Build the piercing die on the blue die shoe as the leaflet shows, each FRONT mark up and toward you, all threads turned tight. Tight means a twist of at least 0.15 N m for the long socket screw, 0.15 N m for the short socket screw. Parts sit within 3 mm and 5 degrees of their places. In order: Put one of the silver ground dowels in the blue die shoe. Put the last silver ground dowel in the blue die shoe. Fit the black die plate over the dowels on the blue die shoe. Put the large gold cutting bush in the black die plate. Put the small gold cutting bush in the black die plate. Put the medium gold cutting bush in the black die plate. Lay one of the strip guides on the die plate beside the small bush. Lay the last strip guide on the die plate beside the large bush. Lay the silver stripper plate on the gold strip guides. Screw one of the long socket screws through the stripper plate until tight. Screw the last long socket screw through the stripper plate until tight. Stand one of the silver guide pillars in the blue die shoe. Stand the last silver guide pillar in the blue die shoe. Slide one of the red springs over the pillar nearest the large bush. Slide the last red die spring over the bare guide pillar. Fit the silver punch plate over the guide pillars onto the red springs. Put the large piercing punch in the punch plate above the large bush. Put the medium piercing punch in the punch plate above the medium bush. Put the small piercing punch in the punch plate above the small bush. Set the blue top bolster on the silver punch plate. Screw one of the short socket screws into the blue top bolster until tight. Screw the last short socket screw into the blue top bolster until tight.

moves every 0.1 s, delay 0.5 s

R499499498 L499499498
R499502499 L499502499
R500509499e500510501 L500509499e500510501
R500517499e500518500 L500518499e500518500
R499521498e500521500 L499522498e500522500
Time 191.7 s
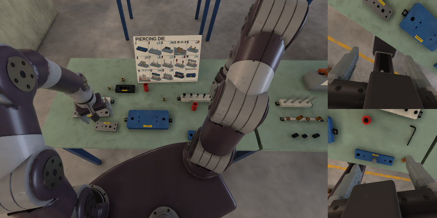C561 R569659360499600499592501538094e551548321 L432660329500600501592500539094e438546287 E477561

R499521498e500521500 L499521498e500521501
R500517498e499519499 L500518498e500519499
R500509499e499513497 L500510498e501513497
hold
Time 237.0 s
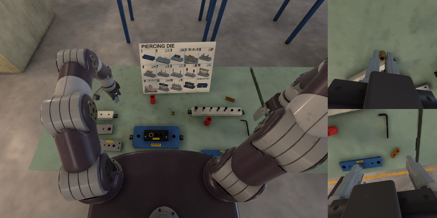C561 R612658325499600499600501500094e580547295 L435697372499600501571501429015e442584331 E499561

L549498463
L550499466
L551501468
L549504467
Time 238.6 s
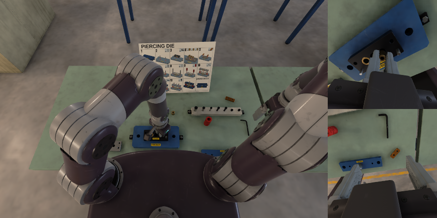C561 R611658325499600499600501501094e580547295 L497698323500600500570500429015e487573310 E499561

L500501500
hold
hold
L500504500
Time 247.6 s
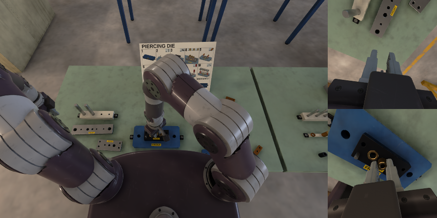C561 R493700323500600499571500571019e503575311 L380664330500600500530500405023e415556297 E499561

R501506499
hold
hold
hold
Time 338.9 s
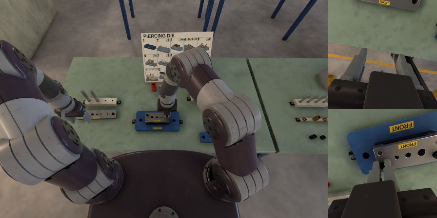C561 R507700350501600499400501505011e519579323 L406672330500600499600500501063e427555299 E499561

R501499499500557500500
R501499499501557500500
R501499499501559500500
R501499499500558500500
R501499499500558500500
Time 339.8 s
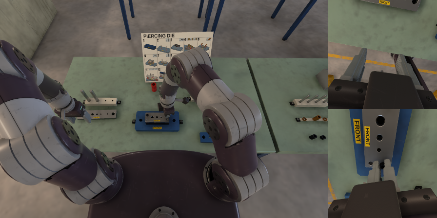C561 R507700350501600500486500599010e519579323 L406672330500600499600500501063e427555299 E499561

R501499499500558500500
R501499499500559500500
R501499499500558500500
R501499499500557500500
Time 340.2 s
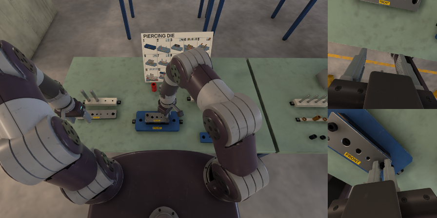C561 R506700350500600500570500572010e519579323 L406672330500600499600500501063e427555299 E499561

R501499499500558500500
R501499499501558500500
R501499499501558500500
R501499499500559500500
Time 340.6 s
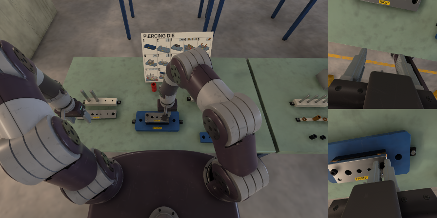C561 R507700350501600499600499490010e519580323 L406672330500600499600500501063e427555299 E499561

R501499499500558501500
R501499499501557500500
R501499499501557500500
R501499499500553500510
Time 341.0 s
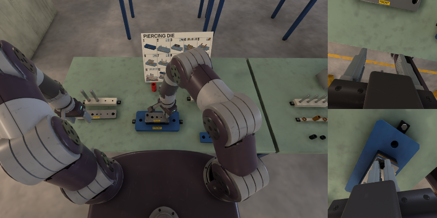C561 R507700350501600499555499416010e519580323 L406672330500600499600500501063e427555299 E499561

R501499499500534500507
hold
R500499499500502500500
hold
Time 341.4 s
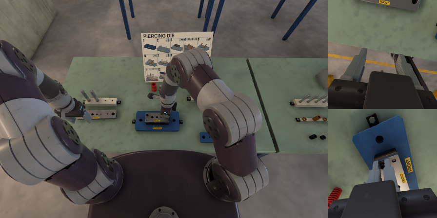C561 R507700350501600499469499405011e519580323 L406672330500600499600500501063e427555299 E499561

hold
hold
R501499499500475500500
R501499499500450500500
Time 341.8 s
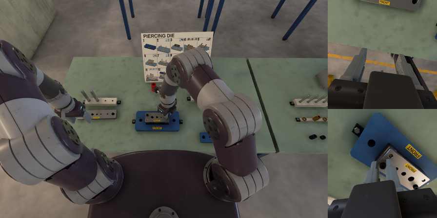C561 R507700350500600499433500425018e519580323 L406672330500600499600500501063e427555299 E499561

R501499499500442501500
R501500499500441501500
R502500499500442500500
R501499499500442500500
R501499499500443500500
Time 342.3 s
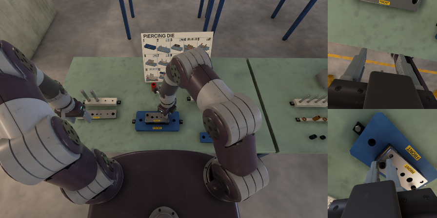C561 R506700350501600499446499416018e519580323 L406672330500600499600500501063e427555299 E499561

R501499499500443500500
R501499499500441500500
R501499499500442500500
R501499499500442500500
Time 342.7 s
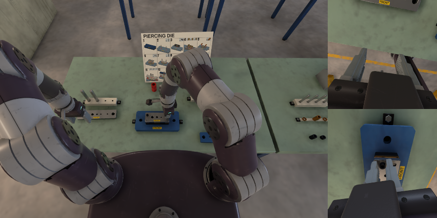C561 R507700350501600499532499405018e519580323 L406672330500600499600500501063e427555299 E499561

R501499499500443500500
R501500499500441500500
R501500499499442500500
R501499499500443500500
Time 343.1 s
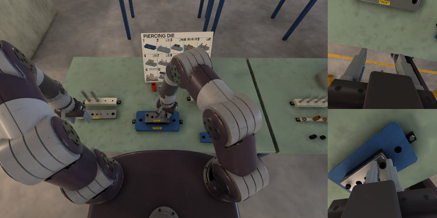C561 R506700350501600499594499465018e519579323 L406672330500600499600500501063e427555299 E499561

R501499499500442500500
R501499499500443500500
R501499499500442500500
R501499499500442500500
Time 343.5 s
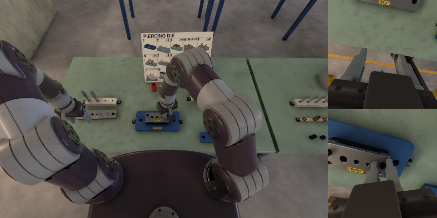C561 R506700350500600500585500553018e519579323 L406672330500600499600500501063e427555299 E499561

R501499499500441500500
R501499500500442500500
R501499499500442500500
R501499499500442501500
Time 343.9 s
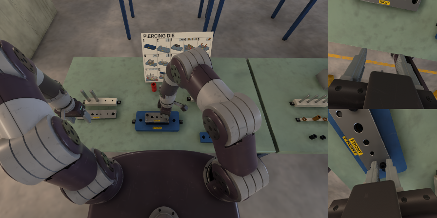C561 R506700350500600499512501599018e519580323 L406672330500600499600500501063e427555299 E499561

R501499499500446501482
R501499499500467500500
hold
hold
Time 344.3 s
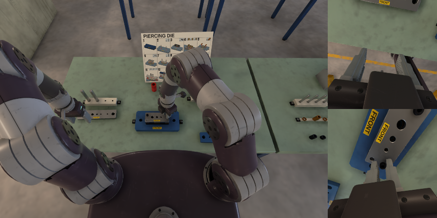C561 R507700350501600499430501571018e519580323 L406672330500600499600500501063e427555299 E499561

hold
hold
R501500499501525500500
R501500499501550500500
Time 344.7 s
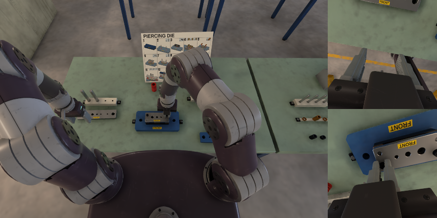C561 R507700350501600499400501506011e519579323 L406672330500600499600500501063e427555299 E499561

R501500499500557500500
R501500499500557500500
R501500499500557500500
R501500499500557500500
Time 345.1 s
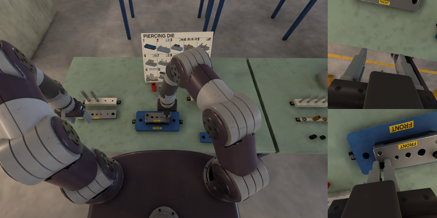C561 R507700350501600499402501521010e519579323 L406672330500600499600500501063e427555299 E499561

R501500499500557500500
R501500499500558500500
R501500499500558500500
R501500499501559500500
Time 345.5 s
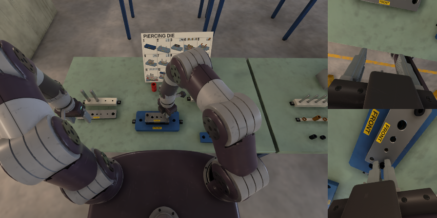C561 R507700350501600499446501584010e519580323 L406672330500600499600500501063e427555299 E499561

R501500499501558500500
R501500499500557501500
R501500499500557501500
R501500499500558500500
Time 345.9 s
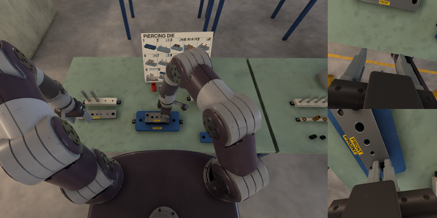C561 R507700350501600499542501591010e519580323 L406672330500600499600500501063e427555299 E499561

R501500499500559500500
R501500499500559500500
R501500499500557500500
R501500499500557500500
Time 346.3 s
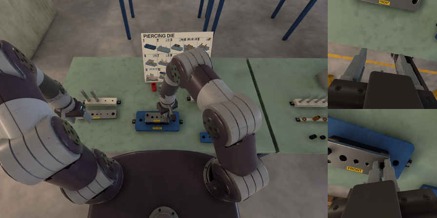C561 R507700350500600499597500525010e519580323 L406672330500600499600500501063e427555299 E499561

R501500499500559500500
R501500499501558500500
R501500499501558500500
R501500499500558500500
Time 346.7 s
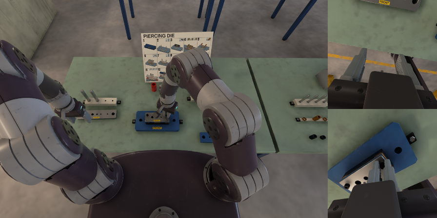C561 R507700350500600499586499448010e519580323 L406672330500600500600500501063e427555299 E499561

R501500499500558500500
R501500499500554500510
R501500499500533500507
R501499499501511500500
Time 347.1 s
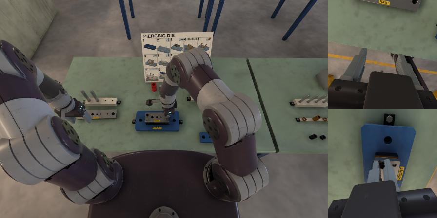C561 R507700350500600499501499400010e519580323 L406672330500600500600500501063e427555299 E499561

R501499499501501500500
R501499499500500500500
hold
hold
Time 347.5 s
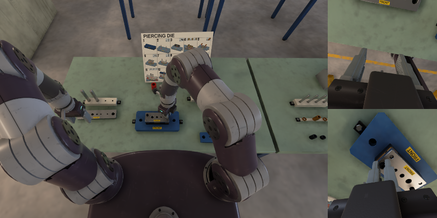C561 R507700350500600499436499423021e519580323 L406672330500600499600500501063e427555299 E499561

hold
R500499499500475500500
R500499499500450500500
R501499499500442500500
R501499499500442500500
